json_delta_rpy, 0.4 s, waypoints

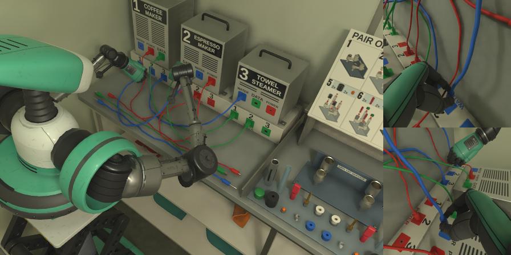R 628 7 152, 73 -12 -68, 3 99 -14, 1, tips 15 36 124, 16 60 125, 7 45 62, -10 43 56, -22 42 51. L 627 273 49, 72 28 -64, -2 92 38, 3, tips 12 -33 125, 16 -57 127, 6 -45 63, -10 -43 56, -22 -42 51. Base. Camera -240 -652 983, 57 41 -71, 62 -79 4

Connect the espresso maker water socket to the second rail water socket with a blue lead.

{"right": {"position": {"x": 13.8, "y": -0.3, "z": -4.7}, "rotation": {"roll": 0.3, "pitch": 0.1, "yaw": 0.7}, "grip": 0.00, "thumb": {"thumb_x": 1.0, "thumb_y": 9.9, "thumb_z": -3.0}, "index": {"index_x": 1.2, "index_y": -10.9, "index_z": -2.9}, "ring": {"ring_x": -0.2, "ring_y": -0.4, "ring_z": -0.6}, "little": {"little_x": 0.7, "little_y": -0.8, "little_z": 0.6}}, "left": {"position": {"x": 9.5, "y": 0.2, "z": -8.3}, "rotation": {"roll": 0.1, "pitch": -0.3, "yaw": 0.0}, "grip": 0.00, "thumb": {"thumb_x": 3.5, "thumb_y": -16.0, "thumb_z": -5.0}, "index": {"index_x": 2.6, "index_y": 16.0, "index_z": -5.8}, "middle": {"middle_x": 0.0, "middle_y": 0.5, "middle_z": 0.3}, "ring": {"ring_x": -0.1, "ring_y": -0.3, "ring_z": -0.2}, "little": {"little_x": 0.4, "little_y": 0.0, "little_z": 0.0}}, "base": {"forward": 0.0, "left": 0.2, "turn_left": 0.0}}
